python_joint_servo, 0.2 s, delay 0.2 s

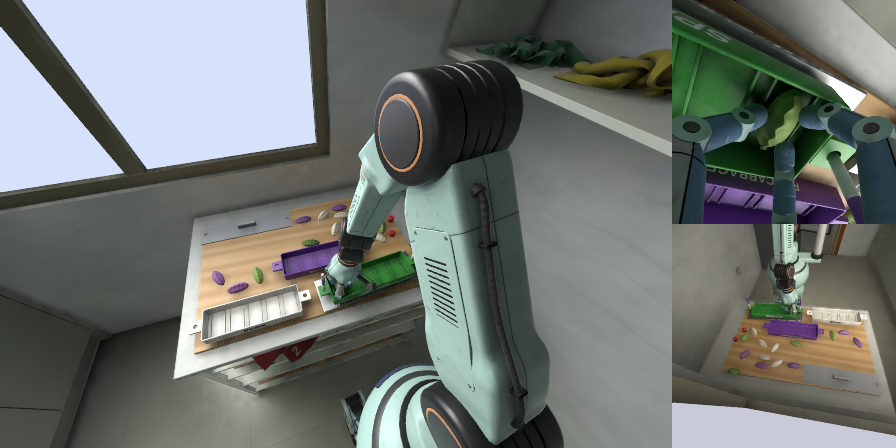R joints -5 28 131 29 18 -113, 351 69 871, -1 15 -99, 1 99 15, 30, tips 0 -24 146, 19 11 146, -20 12 146. Torso joints 302. Base. Camera 44 185 1552, 62 -21 -76, -32 -95 0
arm.servo_j([-0.082, 0.485, 2.279, 0.509, 0.305, -1.971])
arm.gripper.move(0.030)
arm.move_thumb(0.000, -0.024, 0.146)
arm.move_index(0.019, 0.011, 0.146)
arm.move_middle(-0.020, 0.012, 0.146)
torso.move(0.302)
base.move(0.000, 0.000, 0.000)

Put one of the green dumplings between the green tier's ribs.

arm.servo_j([-0.079, 0.478, 2.282, 0.513, 0.308, -1.976])
arm.gripper.move(0.033)
arm.move_thumb(0.000, -0.025, 0.146)
arm.move_index(0.020, 0.011, 0.146)
arm.move_middle(-0.021, 0.012, 0.146)
